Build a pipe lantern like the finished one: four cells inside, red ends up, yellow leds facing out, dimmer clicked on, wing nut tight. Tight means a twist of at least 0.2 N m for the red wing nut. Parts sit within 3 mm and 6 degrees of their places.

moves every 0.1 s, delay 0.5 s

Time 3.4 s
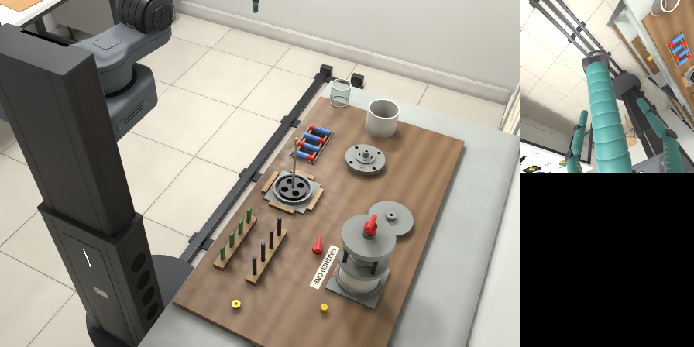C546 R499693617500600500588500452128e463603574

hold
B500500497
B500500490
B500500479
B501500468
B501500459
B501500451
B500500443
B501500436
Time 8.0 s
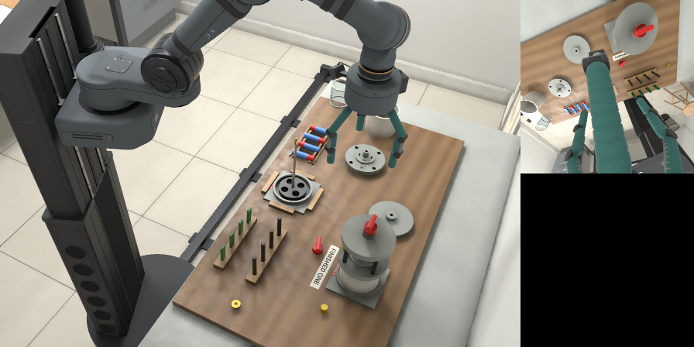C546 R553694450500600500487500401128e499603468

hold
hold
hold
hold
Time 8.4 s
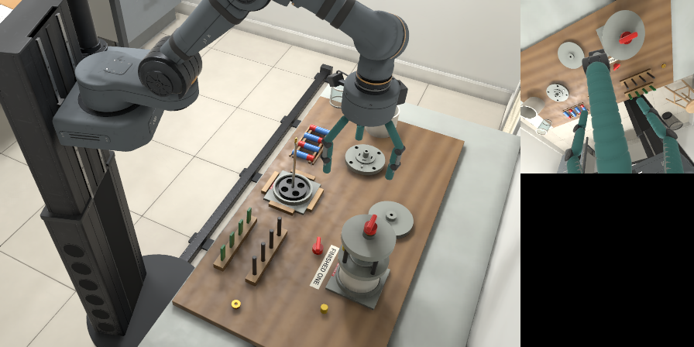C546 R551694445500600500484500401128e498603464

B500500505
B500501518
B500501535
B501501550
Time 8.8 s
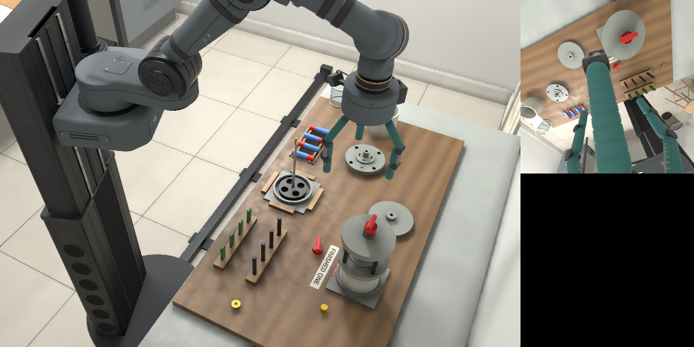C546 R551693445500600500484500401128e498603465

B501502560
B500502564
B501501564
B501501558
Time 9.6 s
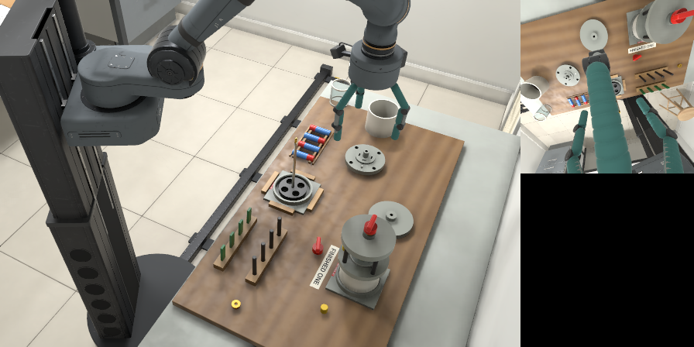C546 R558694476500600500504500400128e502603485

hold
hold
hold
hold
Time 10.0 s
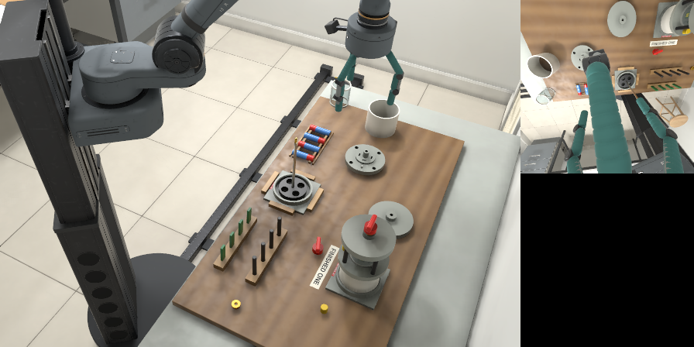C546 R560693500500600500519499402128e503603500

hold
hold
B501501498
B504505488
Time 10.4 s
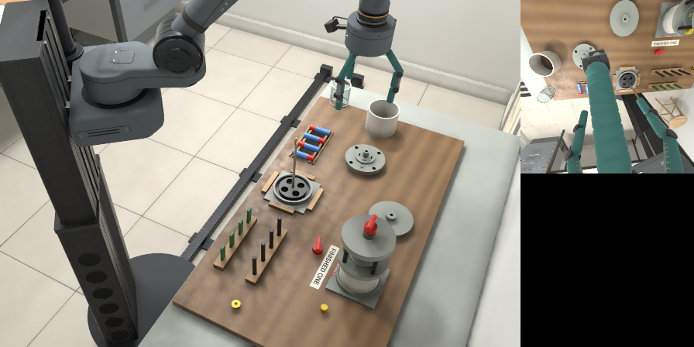C546 R560693500500600500519500402128e503603501

B509512472
B515518455
B519524443
B519528437
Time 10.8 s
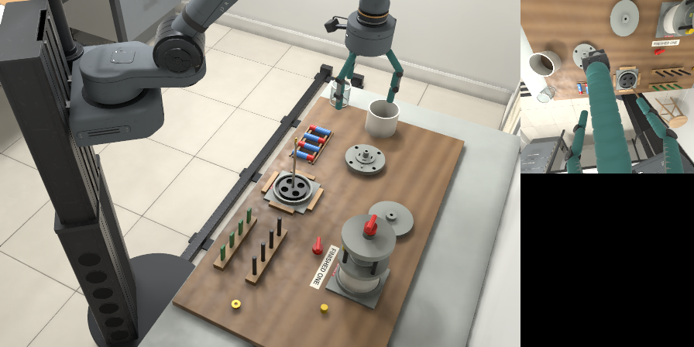C546 R560693501500600500519500402128e503603501

B518529436
B515527440
B512523450
B508516465
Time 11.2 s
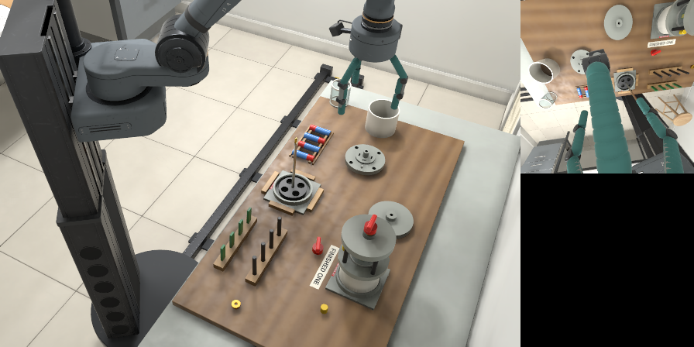C546 R562693493501600500511500401128e506603498

B503508482
hold
hold
hold
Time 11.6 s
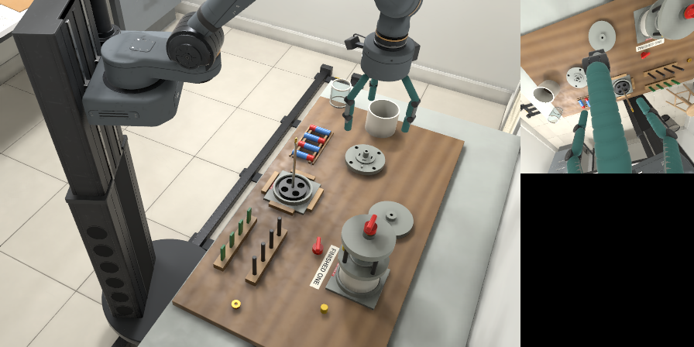C546 R565693477500600500492500400128e510603492

hold
hold
hold
hold
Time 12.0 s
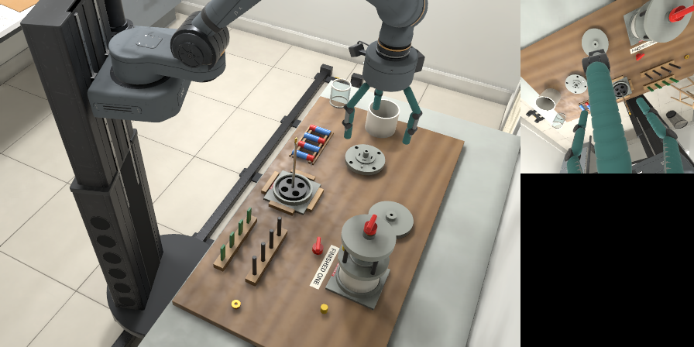C546 R564694471500600500485500401128e511603489

hold
hold
R497505509500499501460
R493510519501497502460
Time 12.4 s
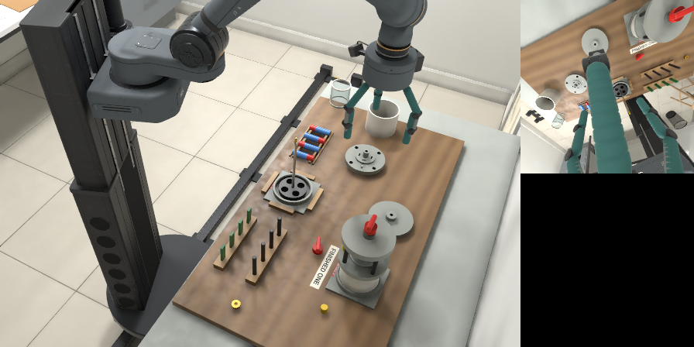C546 R565694471500600500485500401128e511603489

R491515529503492504460
R489520535505487507460
R487524539507481510460
R486525541509477512460
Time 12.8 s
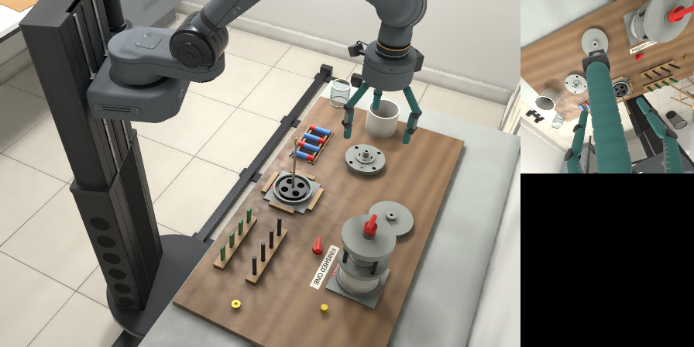C546 R564693471500600500485500401128e511603490

R487525542512476512460
R487526543513477511460
R486527541514478510460
R486527541516478509460
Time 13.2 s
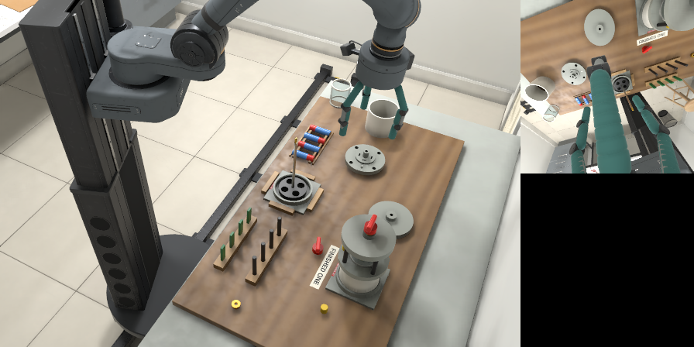C546 R561700482494600504497504400108e513603494

R487528540517478509467
R488530539517479508500
R488531538519480507500
R488532536519482506500
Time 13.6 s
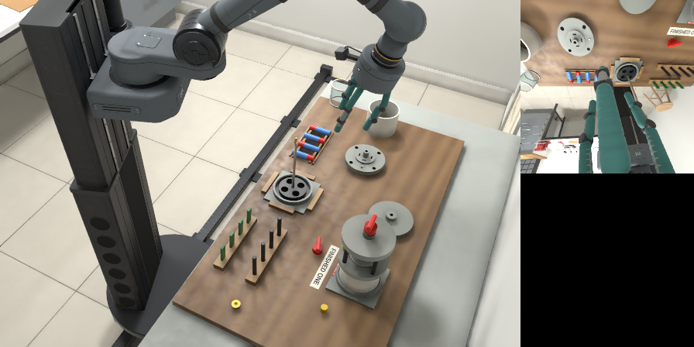C546 R555711501473595514530522407071e524613499

R489535532518485505500
R491537528516487504500
R494536519510492502500
R497533510505497500500
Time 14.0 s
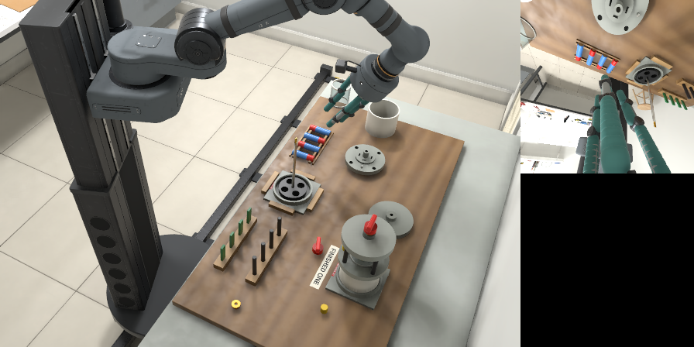C546 R549724519454585524553549431035e535629504

R500526503
R501518500
R501509499
R501503500
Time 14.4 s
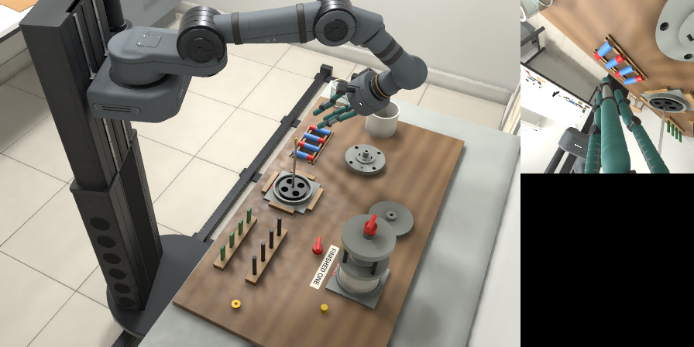C546 R545739534439572533562569462029e541652510

hold
hold
hold
R500506499
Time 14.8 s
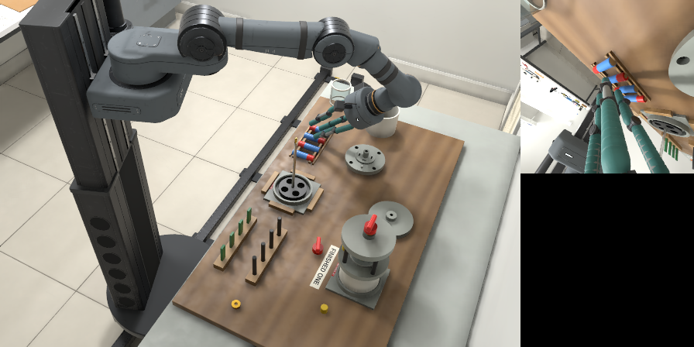C546 R544751537438571534562571467029e542665512

R499511499
R499512500
R500511500
R500507500
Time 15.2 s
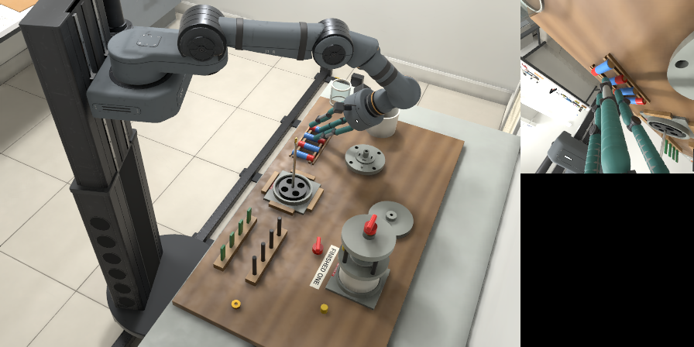C546 R544752537438571534562570466029e542665512

hold
hold
R500500500500500500490
hold
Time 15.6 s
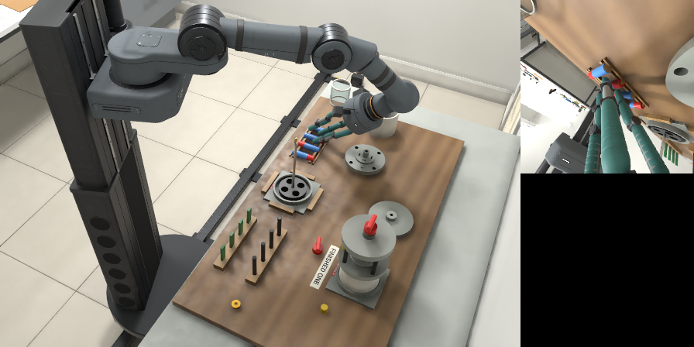C546 R543756537438571534562570466029e541669512

hold
hold
hold
hold
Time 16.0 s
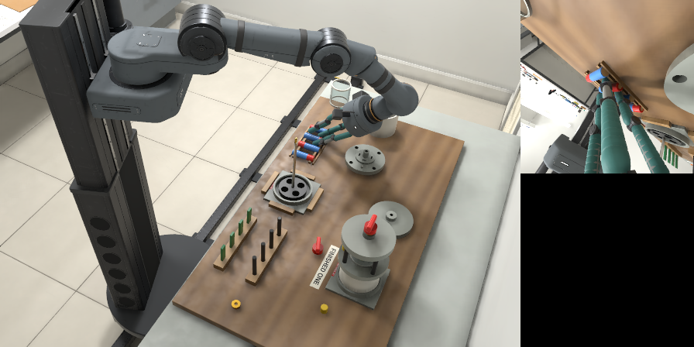C546 R543757536438571534563570466029e541671512

R500490500
R499479499499501500500
R493475497497505501500
R485475494493510503500
R480477492488519505500
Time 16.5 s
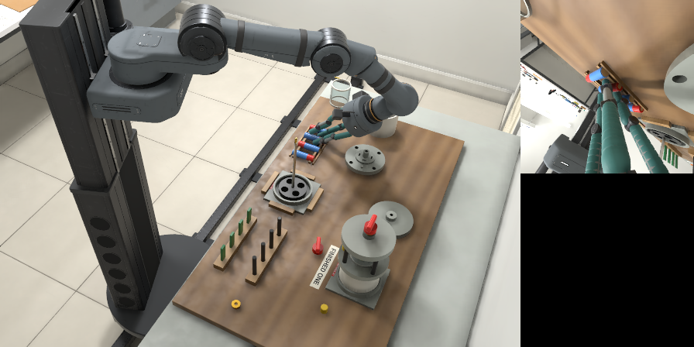C546 R543757536438571534562570466022e541671512

R479479490484526507500
R480482490483530509500
R482484490483532510500
R483486489483532510500
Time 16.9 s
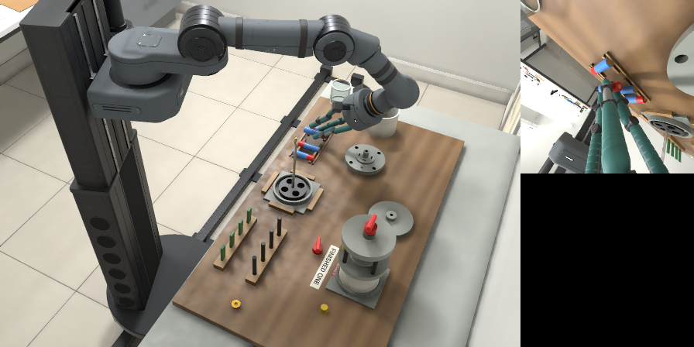C546 R542750536439571535561570463022e542660511

R483487489484532511500
R483487488486532512500
R483487487487533512500
R484488486487533513500
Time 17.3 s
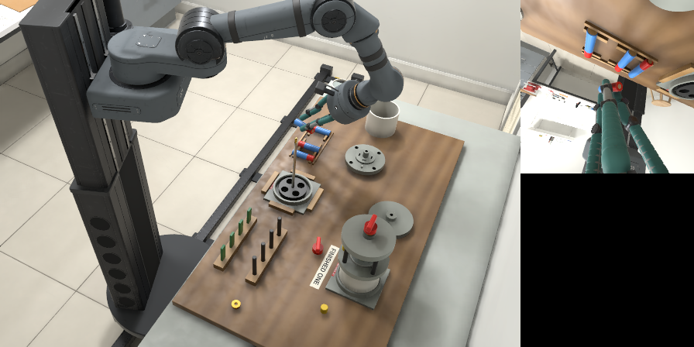C546 R534741532446574540534563430022e538639505

R484489486488533514500
R484490485489533514500
R485491483490533514500
R486492482491532515500
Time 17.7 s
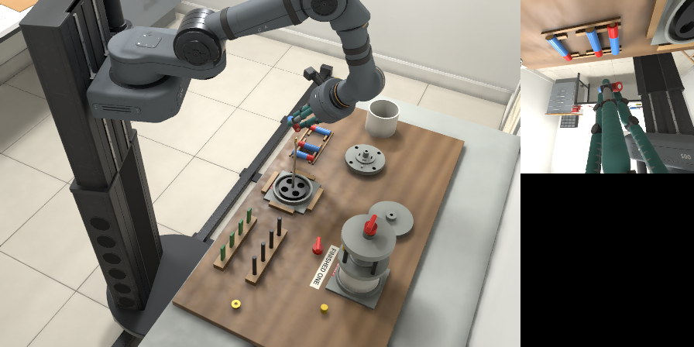C546 R526735527456577547485545412022e532626497

R487493482492532515500
R488494481493533515500
R489495480494533516500
R490497479495533517500
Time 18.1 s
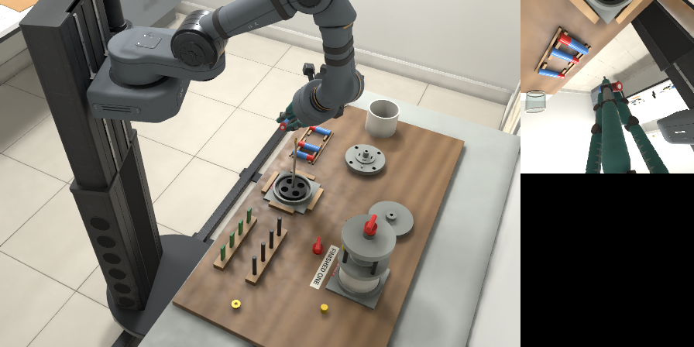C546 R519731521467578553435521427022e525617488

R492498478496533517500
R493500478497533517500
R495502477498532517500
R497504477499532518500
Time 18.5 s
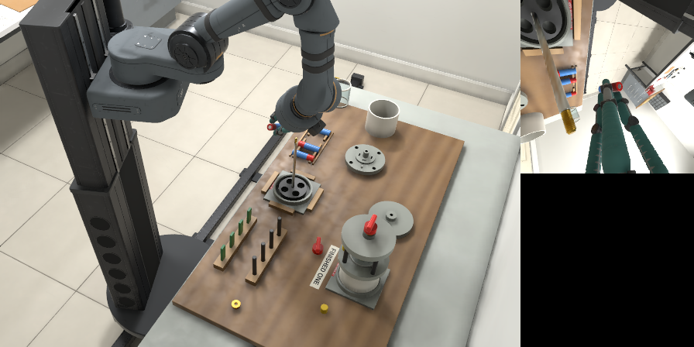C546 R513727513478578558405496469022e517612477

R499505478500532518500
R501507479501533518500
R503509479502532519500
R504510480503532519500
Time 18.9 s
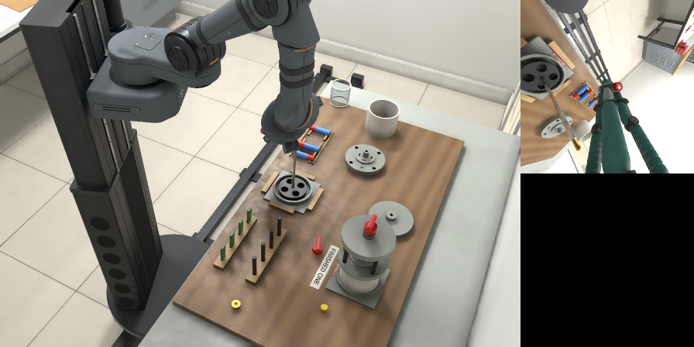C546 R509727503489578562407471520022e508612465

R507512481504532519500
R510516482505530519500
R512519484505528517500
R514522488504521513500
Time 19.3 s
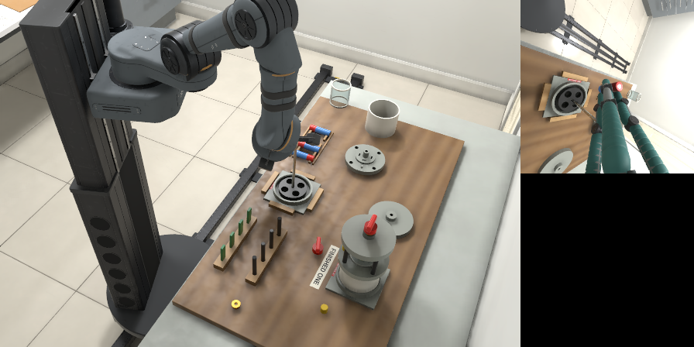C546 R508729493500575566439448560022e502615452

R514523493502513508500
R510520498500506504500
R504516500
R500509500
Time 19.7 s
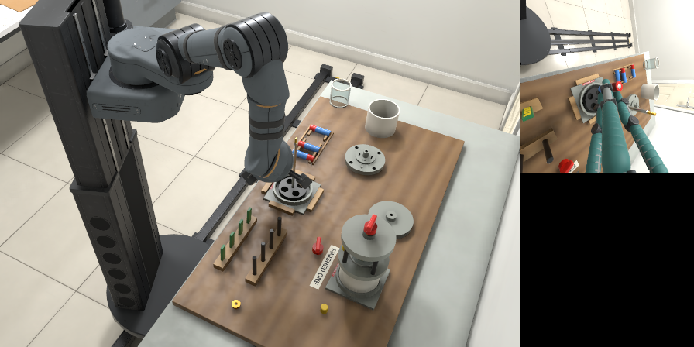C546 R511735485511572569490432573022e498623441

hold
R500500499
hold
hold
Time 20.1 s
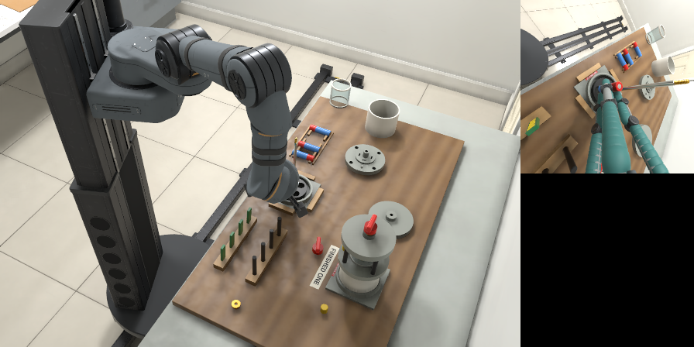C546 R516744481516571569516429569022e500634437

hold
hold
R500500501
R500501501
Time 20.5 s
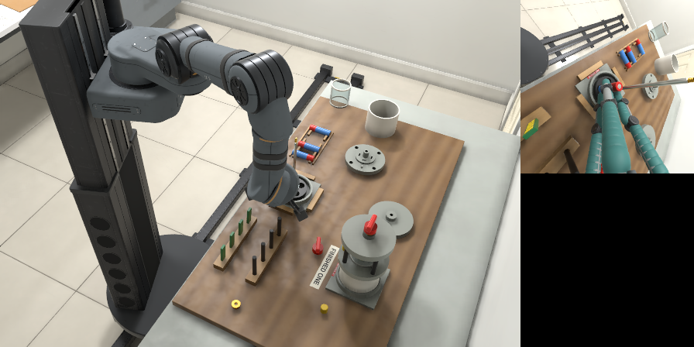C546 R516747481517571568516430569022e501636436

R500504501
R500507500
R500505500
hold
R500500500500500499500
hold
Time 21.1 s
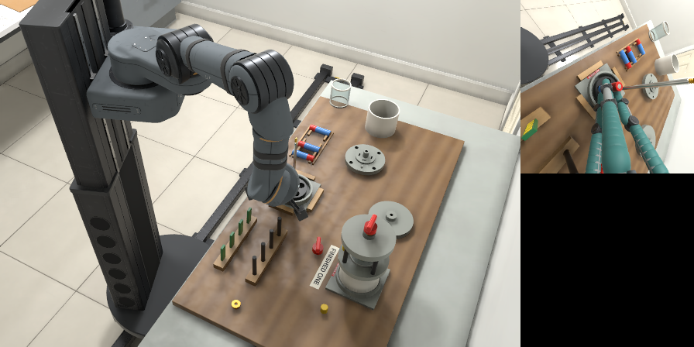C546 R516747481517571568516430569022e501636436

hold
R500504500
R500507500500500500504
R500505500
